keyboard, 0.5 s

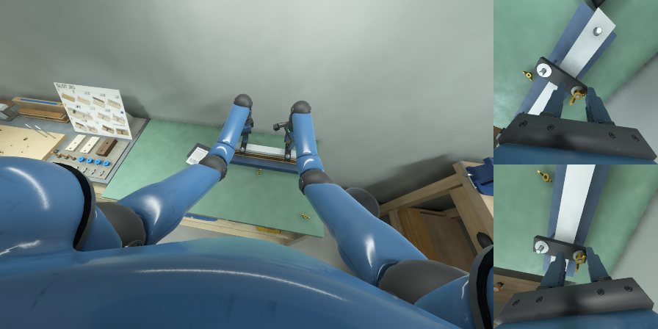R 220 693 532, 0 100 0, -26 0 96, 40. L -15 690 577, 0 100 2, -26 -2 96, 40. Base. Camera 853, 0 86 51, 100 0 0

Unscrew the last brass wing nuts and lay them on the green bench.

R> d11 f4 w9 x40 L> d11 f3 w9 k1 e1 x40
